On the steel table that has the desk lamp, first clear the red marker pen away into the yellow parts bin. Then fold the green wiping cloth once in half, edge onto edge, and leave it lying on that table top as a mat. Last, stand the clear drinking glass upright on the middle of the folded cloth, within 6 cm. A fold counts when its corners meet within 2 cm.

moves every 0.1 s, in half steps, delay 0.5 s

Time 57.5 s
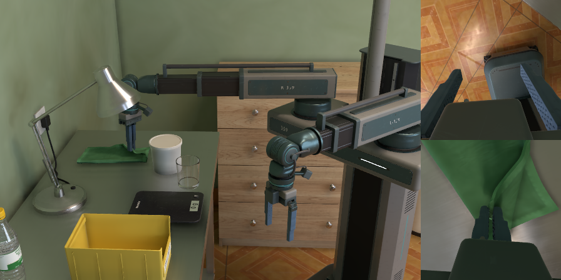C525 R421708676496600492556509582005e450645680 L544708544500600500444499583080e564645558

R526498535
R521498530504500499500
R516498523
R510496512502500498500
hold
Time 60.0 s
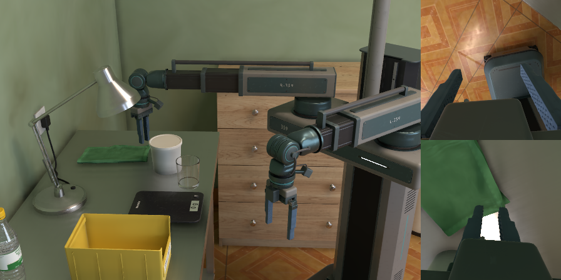C525 R431706692500600500556500583020e457644689 L544706544500600500444500583080e565644559

R504466501e502470498 L502468500e500470500
hold
hold
hold
hold
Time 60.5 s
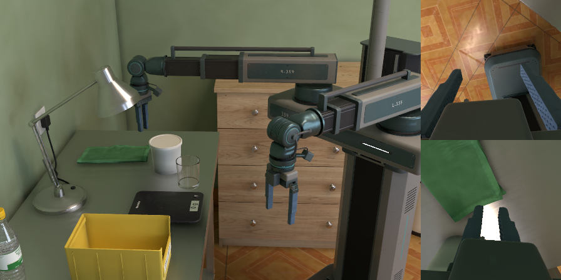C525 R431693692500600500556500583020e457632690 L544693544500600500444499583080e564632558

R504496489
R504496478
R503496482
hold
hold
R504498501
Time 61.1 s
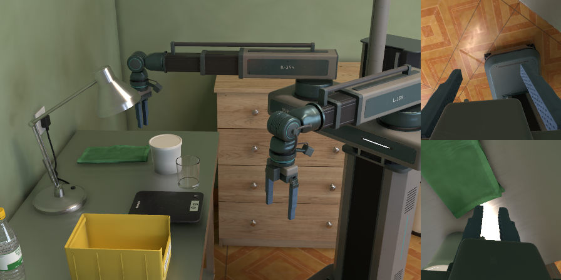C525 R431691692500600500556500583020e457628690 L544691544500600500444499583080e564628558

R504506501e502508500 L504506501e500508500
R502520500e500524500 L504520501e500524500
R502536500e500536500 L502538500e500536500
R502550500e500544498 L502550500e500544500
R502558500e500546498 L502560500e500546500
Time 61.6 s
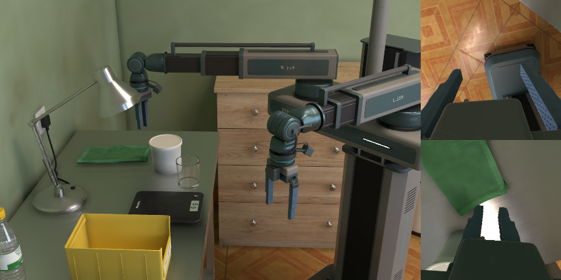C525 R432691689500600500556500583020e458628687 L544691544500600500444500583080e564628558

R502556500e500546498 L502556500e500546500
R502556500e500546498 L502556498e500546500
R502556500e500546498 L502556498e500546500
R502554500e500546500 L502554500e500546500
R502544500e502546500 L502546500e500546500
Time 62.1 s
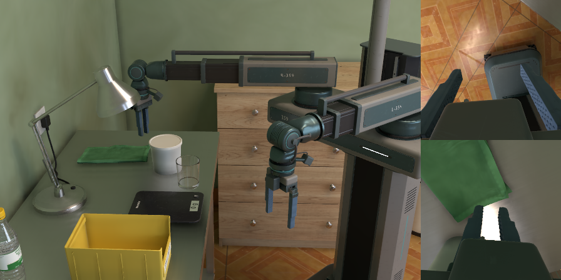C525 R432699689500600500556500583020e458635687 L544699544500600500444499583080e565635559

R502528500e502530500 L502528500e500530500
hold
hold
hold
hold
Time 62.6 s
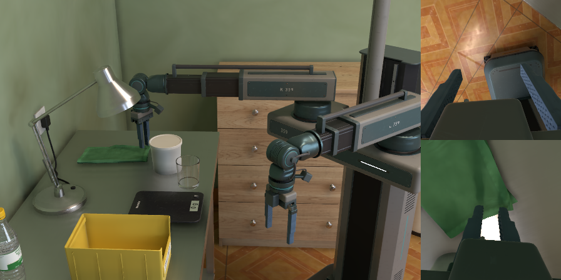C525 R432712689500600500556500583020e458647687 L544711544500600500444500583080e564647558

R506496503
R510496510
R514496515
R514496515
R512496514
R510496512
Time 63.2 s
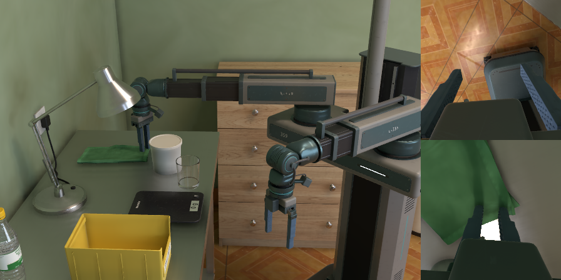C525 R432714689500600500556500583020e458651687 L544714544500600500444499583080e564651558

R507496507
hold
hold
hold
R502488500e502492500 L502488500e500492500
